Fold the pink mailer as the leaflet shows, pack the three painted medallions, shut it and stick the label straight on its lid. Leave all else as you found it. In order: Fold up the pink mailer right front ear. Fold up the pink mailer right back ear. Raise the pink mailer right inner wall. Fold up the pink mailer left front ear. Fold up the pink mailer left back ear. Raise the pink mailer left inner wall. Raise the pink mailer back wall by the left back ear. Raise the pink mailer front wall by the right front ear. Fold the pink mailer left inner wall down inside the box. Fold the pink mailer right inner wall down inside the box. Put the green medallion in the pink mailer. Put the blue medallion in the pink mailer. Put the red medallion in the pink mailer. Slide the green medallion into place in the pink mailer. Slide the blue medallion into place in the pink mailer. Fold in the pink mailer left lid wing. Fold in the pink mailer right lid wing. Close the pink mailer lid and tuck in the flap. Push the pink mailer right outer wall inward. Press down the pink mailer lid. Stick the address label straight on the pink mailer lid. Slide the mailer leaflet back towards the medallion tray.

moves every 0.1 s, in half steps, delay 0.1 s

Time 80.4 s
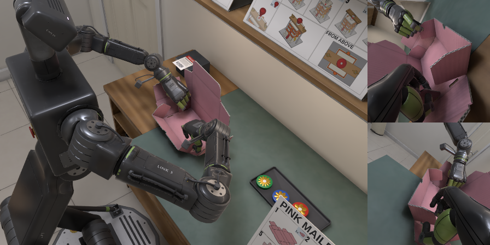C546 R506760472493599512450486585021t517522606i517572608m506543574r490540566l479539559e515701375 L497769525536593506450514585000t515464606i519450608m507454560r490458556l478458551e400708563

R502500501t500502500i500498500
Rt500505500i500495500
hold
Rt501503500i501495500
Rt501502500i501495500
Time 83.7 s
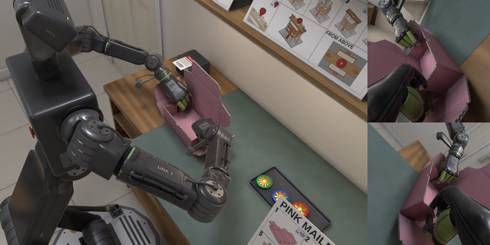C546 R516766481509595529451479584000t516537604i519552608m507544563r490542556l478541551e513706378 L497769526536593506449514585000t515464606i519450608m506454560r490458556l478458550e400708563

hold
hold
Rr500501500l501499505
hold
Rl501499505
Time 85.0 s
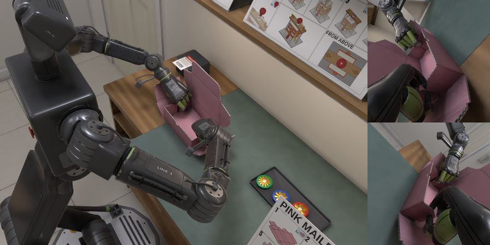C546 R516766481509595529451479584000t516537604i519552608m507545563r490543556l478541568e513706378 L497769526536593506449514585000t515464606i519450608m506454560r490457556l478458550e400708563

Rl502497500
hold
Rl502497500
Rl502498501
Rl502499502
Rl502499502
hold
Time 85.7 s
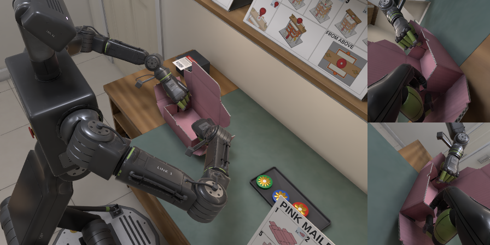C546 R516766481509595529451479584000t516537604i519552608m507545563r490543556l480536572e513706378 L497769526536593506449514585000t515464606i519450608m506454560r490457556l478458550e400708563

hold
hold
Rl501499503
hold
Rl501500503
Rl501500503
Rl501500503
Rl501500503
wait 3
Rl501500503
hold
Rl501500503
Rl501500503
Rl501500503
Rl501500503
hold
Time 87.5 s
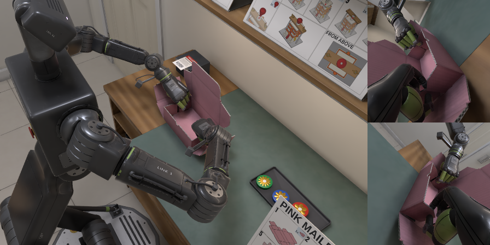C546 R516766481509595529451479584000t516537604i519552608m507545563r490543556l482535584e513706378 L497769526536593506449514585000t515464606i519450608m506454560r490457556l478458550e400708563

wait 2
R503520503493500512500
R501524503487500520500
R501524503488500517500
hold
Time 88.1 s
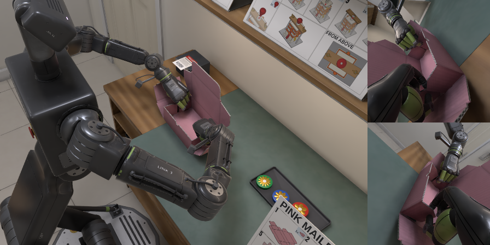C546 R516767481502597525452479585000t516537604i519552608m507545563r490543556l482535584e514707380 L497769526536593506449514585000t515464606i519450608m506454560r490457556l478458550e400708563

Rl499502504
R498516499499502502500l498502505
Rl498503505
Rl498504506
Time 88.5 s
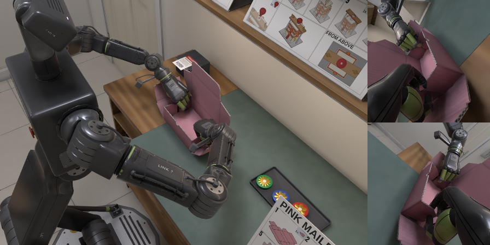C546 R516767481500597524453479585000t516537605i519551608m507545563r490543556l482535585e514707381 L497769526536593506449514585000t515464606i519450608m506454560r490457556l478458550e400708563

Lt503488494i502510493m500500502
Rl498505506 Lt501496498i501503498m500500501
Lt500501500i500499500
Lt500503500i499497501
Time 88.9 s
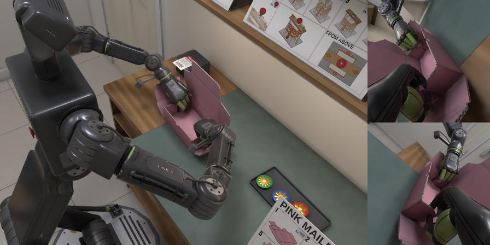C546 R516767481501597525453479586000t516537605i519551608m507545563r490543556l482536586e514707380 L497769526536593506449514585000t515464606i520450608m506454560r490457556l478458550e400708563

Lt500505500i499495500m500500501
Lt501513500i498483499m500503505r500502503l500502504
Lt502512501i499486499m500502511r500501503l500501503
Lt502507501m500503514r500502507l501502506
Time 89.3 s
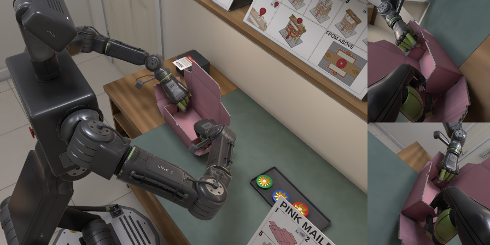C546 R516767481501597525453479586000t516537605i519551608m507545563r490543556l483537586e514707380 L497770525535593505450514585012t515474606i518439608m507455560r490458557l478459552e400709563

L500508504t501501500i499498500m500500514l501501503
L500480504t501499499m499499514r500501503l500500502
L498446506t501496499m499499513r500500502l500500502
L498418504t501496500m499498509r500500502
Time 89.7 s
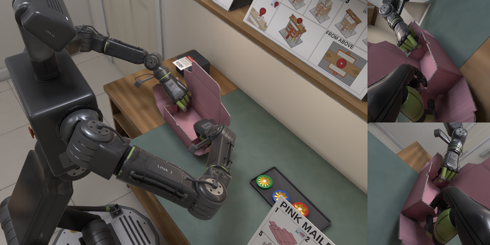C546 R516767481501597525453479586000t516537605i519551608m507545563r490543556l483537587e514707380 L496766525535594505450514585017t517477606i517434608m506457575r490459563l478460556e399706564

L490410502497498503500m500499500
L478418510492498509500t500498500m500499497r500500502l500500502
L465430520485496513500e476462516
L457442529481496518500m500500498e470466513
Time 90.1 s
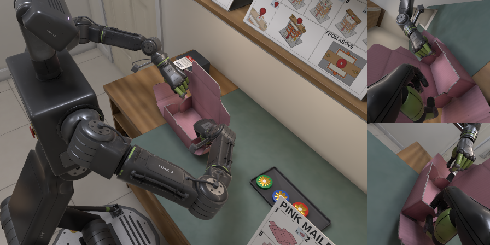C546 R516767481501597525453479585000t516537605i519551608m507545563r490543556l483537587e514707380 L493748527531595502448515584013t517473607i517434608m506456576r490459565l478460559e395698568

L451454533478496521500m500501498e467474510
L450458535475496522500m500501499
L453460532478496521500
L472474519488498512500
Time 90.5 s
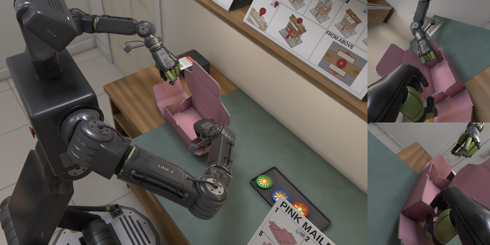C546 R516767482501597525453479585000t516537605i519551608m507545563r490543556l483537587e514707380 L482738534516598487442520579012t517473606i517434608m506457574r490459566l478460560e388693570

L491492505496500505500
hold
L502502501
hold
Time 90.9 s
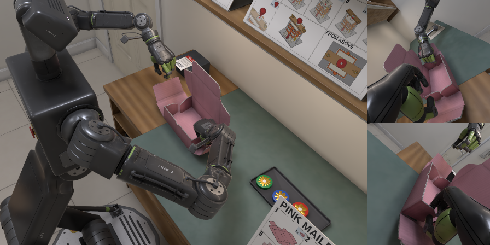C546 R516767482501597525453479585000t516537605i519551608m507545563r490543556l483537587e514707380 L479736535513598483441521578012t517473606i517434608m506457574r490459566l478460560e387692570

Lt501503504i499496506m500500504r500501501
Lt501513514i498484515m499498519r500503512l501502505
Lt500525517i500471516m498478541r498492537l501501526
Lt499532512i502470509m498445545r496455553l497476546
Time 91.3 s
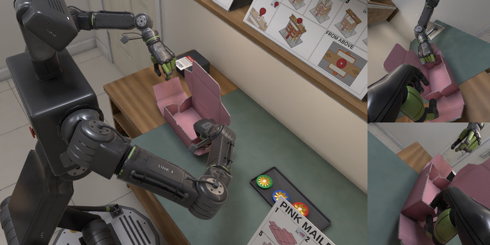C546 R516767482501597525453479585000t516537605i519551608m507545563r490543556l483537587e514707380 L479736535513598483441521578026t518481616i515422620m505457588r490462574l479462563e387692570

Lt500526504i505479501m499447529r496439541l493445540
Lt498514499i504493499m500465508r499449517l493440516
Lt498506498i503497499m500482499r501471500l496463497
Lr501487498l500486494
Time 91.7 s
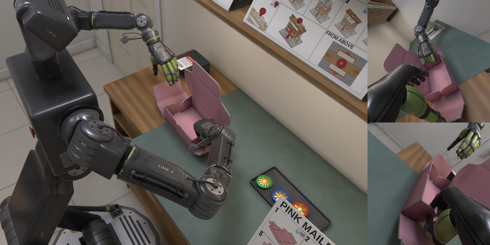C546 R516767482501597525453479585000t516537605i519551608m507545563r490543556l483537587e514707380 L479736535513598483441521578096t516511623i520396625m504399625r487400623l472404607e387692570

Lm500494500l500493497
hold
Ll499494497
hold
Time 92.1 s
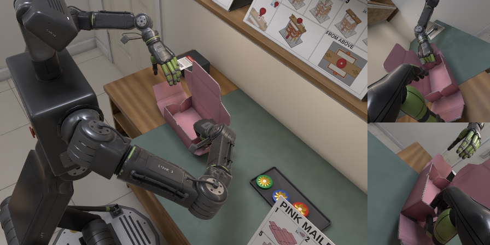C546 R516767482501597525453479585000t516537605i519551608m507545563r490543556l483537587e514707380 L479736535513598483441521578096t516512623i521395624m504393625r487393622l472397603e387692570

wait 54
R498516499497500501500
R498516499501500498500
hold
hold
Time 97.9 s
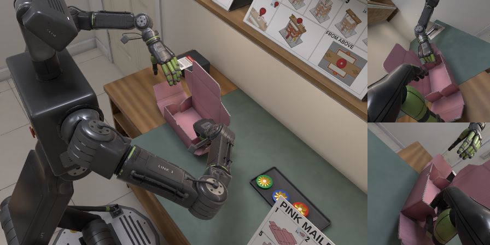C546 R516767482504596526452479585000t516537605i519551608m507545563r490543556l482539588e513707380 L479736535513598483441521578096t515512623i521395624m504393625r487393622l472396602e387692570

hold
hold
hold
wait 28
R498516499501500498500
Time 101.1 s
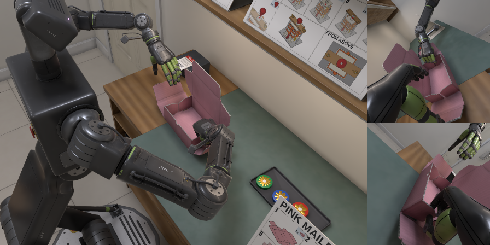C546 R516767482503596526452479585000t516537605i519551608m507545563r490543556l482539588e514707380 L479736535513598483441521578096t515512623i521395624m504393625r487393622l472396602e387692570

R498516499502500496500e500500500
R499516497501502498500l500497501
Rl501496499
Rl501496499
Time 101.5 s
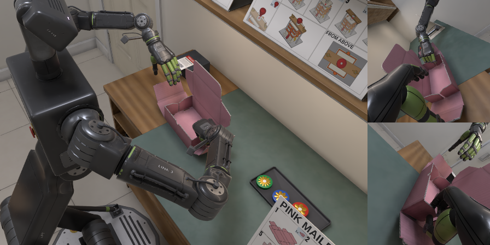C546 R516767482506596528452478585000t516537604i519552608m507545563r490543556l482536589e514706379 L479736535513598483441521578096t515512623i521395624m504393625r487393622l472396602e387692570

R499514497497500501500l501496500
Rl500498501
Rl499502503
Rl498505503
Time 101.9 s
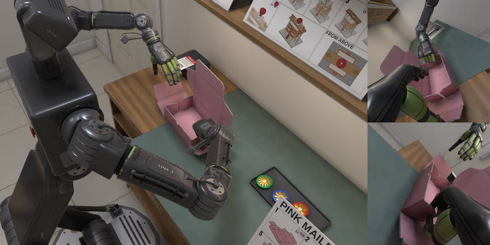C546 R516767482506596527451479585000t516537604i519551608m507545563r490543556l483533588e514706379 L479736535513598483441521578096t515512623i521395624m504393625r487393622l472396602e387692570

hold
Rl498503501
Rl498503502
Rl498503503
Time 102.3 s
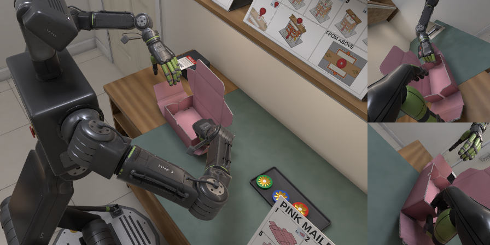C546 R516767482507596528451479585000t516537604i519551608m507545563r490543556l482536588e514706379 L479736535513598483441521578096t515512623i521395624m504393625r487393622l472396602e387692570

Rl498504504
Rl498503505
hold
Rl497500503
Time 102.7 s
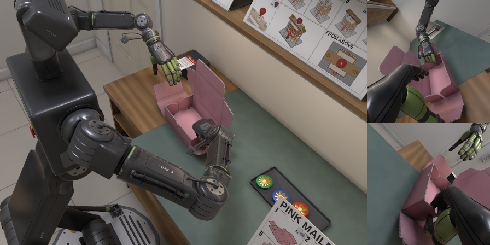C546 R516767482507596528451479585000t516537604i519551608m507545563r490543556l484538590e514706379 L479736535513598483441521578096t515512623i521395624m504393625r487393622l472396602e387692570

hold
hold
hold
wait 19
L485512530t500483502i500515501m500511500r500511500l500508504
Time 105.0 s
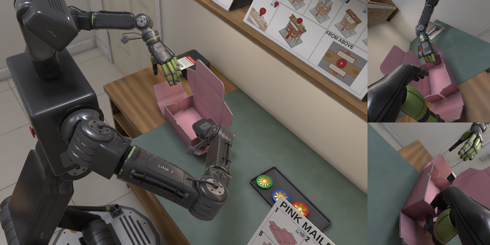C546 R516767482507596528451479585000t516538604i519551608m507545563r490543556l482537590e514706379 L479736535513598483441521578096t515512623i521395624m504393625r487393622l472396602e387692570

L467526562498498499500t500482502i500516501m500512500r500512500l500509505
L458532576t500484501i500514501m500511500r500511500
L457532573498498499500t500495500i500505500m500512500r500511500l501507503
L460532572t500495500i500505500m500511500r500510500l501508503
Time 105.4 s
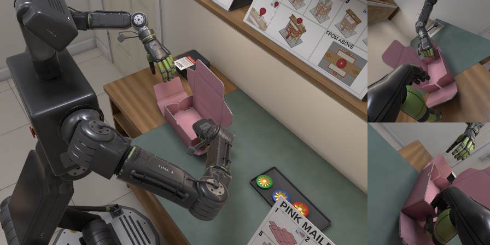C546 R516767482507596528451479585000t516538604i519551608m507545563r490543556l482537590e514706379 L472742548513598483441522577071t515494625i521411626m504406625r487406622l472405607e380693569

L464538567i500504500m500505500r500504500
L481556538500500500500i500501500r500503500l500504501e499510497
L500568504498500499500t500491500i500504500m500501500l500502500e512520497
L518544478492502494500t500499500i500501500
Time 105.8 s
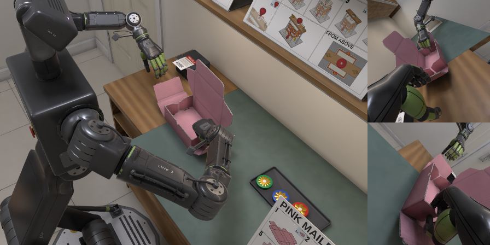C546 R516767482507596528451479585000t516538604i519551608m507545563r490543556l482537590e514706379 L466752559514597482440523577062t515491625i521415625m504413625r487414622l473413610e379696569

L527508462485506489500t500493500i500505500m500504500
L530486461480508485500t500504500i500499500m500501500
L531480463477510483500
L531482463475510483500
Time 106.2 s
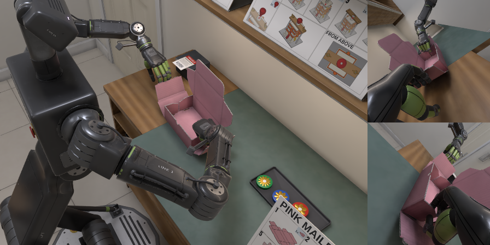C546 R516767482507596528451479585000t516538604i519551608m507545563r490543556l482537590e514706379 L471755552520594472445534576054t515486625i521418625m504417625r488415622l473413609e382700568

L532486462475510483500
L533490460475510483500
L534492456474510484500
L534498452476506485500
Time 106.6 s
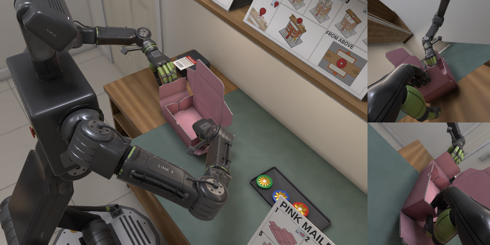C546 R516767482507596528451479585000t516538604i519551608m507545563r490543556l482537590e514706379 L480751542530582451458557570059t515491625i521416625m504416625r488415622l473413609e391709564

L533502449478502486500e524550471
R498516499496500509500 L528506451486500492500e517548470
R498516499493500512500 L523508458
R499516497493500510500 L521510461504500502500i500499500
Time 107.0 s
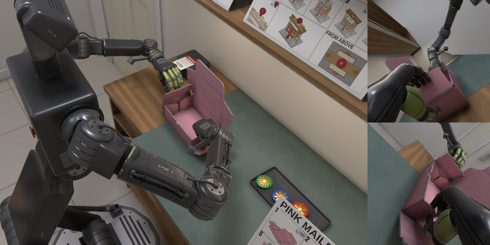C546 R516767482505596527452479585000t516537605i519551608m507545563r490543556l483536589e514706380 L486751531535572440464569562059t515491625i521416625m504416625r488415622l473413609e395718559

L523514462508500506500
Rl498501501 L521520466518500510500
Rl497501502 L521524468525500513500
Rl497502503 L520522469528498516500
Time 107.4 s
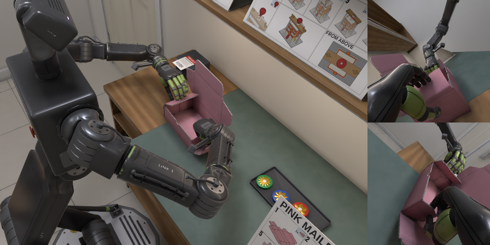C546 R516767482503597526452479585000t516538605i519551608m507545563r490543556l484536588e514706380 L490755524532577445462564567060t515491625i521416625m504416625r488415622l473413609e398718558

R497516497l496503505 L516518474526498516500
Rl496504506 L508510486516500509500
Rl495504506
hold
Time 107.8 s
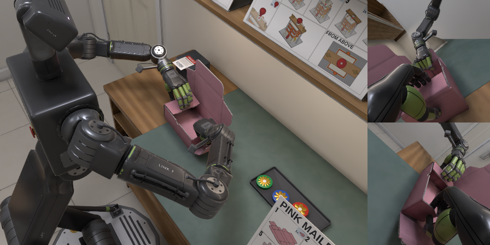C546 R516767482503597526452479585000t516538605i519551608m507545563r490543556l487538588e514706380 L493759520524588459456547576061t515492625i521415625m504416625r488415622l473413609e401715559

L499500497500500500500i500501500r500504500l500503500
Lt500495500i500503500m500502500r500506500l500506500
Lt500493500i500504500
L500502500502500501500t500492500
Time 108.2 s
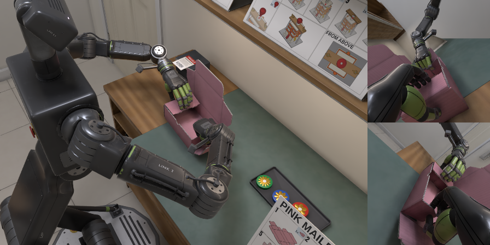C546 R516767482503597526452479585000t516538605i519551608m507545563r490543556l487538589e514706380 L493759520524588459456547576061t515492625i521417625m504416625r488419622l473418609e401715559

L503508499507500505500i500503500m500503500r500502500l500501500
L503512497512500507500t501493500i500503500m500504500l500501500
L504516495516500509500i500504500r500502500l500502500e512482507
L504518495516500509500i500503500
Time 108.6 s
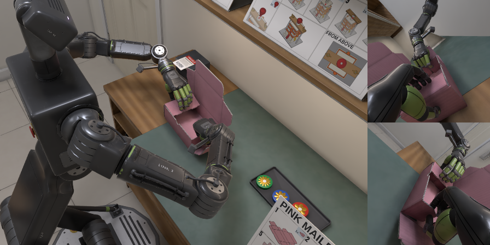C546 R516767482503597526452479585000t516538605i519551608m507545563r490543556l487538589e514706380 L493761520520591465454540579055t515488625i521419625m504418625r488422622l473420609e403713560

L502518494516500509500
L502516496516500509500t500492499i500503499m500503499r500503500l500503500
L503514499514498508500
L500512500510498507500i500504500m500503500r500504500l500503500
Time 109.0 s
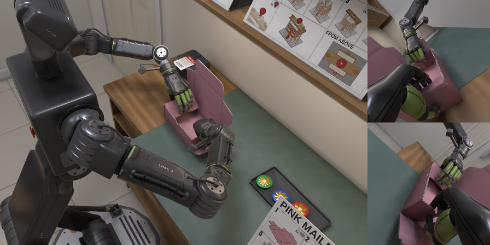C546 R516767482503597526452479585000t516538605i519551608m507545563r490543556l487538589e514706380 L493764520514596476452528583049t516485624i521422625m504421625r488424622l473423609e405710561

L500510500511500505500t500494499m500502500
L499512502511500505500t500493499i500504500m500503500r500503500l500502500
L499512502510500507500t500492500i500504500m500503500r500503500l500503500
L499512502510500507500t500492500i500505500m500504500r500503500l500503500
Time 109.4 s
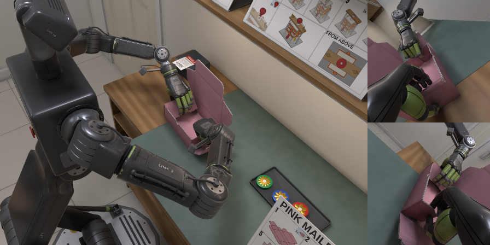C546 R516767482503597526452479585000t516538605i519551608m507545563r490543556l487539589e514706380 L492766521510598484451519585041t515481623i521426625m504424625r488428622l473425609e407709562

L499510502508500506500t501491500i500505500m500504500r500503500l500503500
L499506502507500505500t501490498i500506499m500504499r500504499l500503500
L497504501505500504500t500489498i500507499m500505500r500504500l500504500
L497504501504500502500t501489498i499507499m500505500l500504500
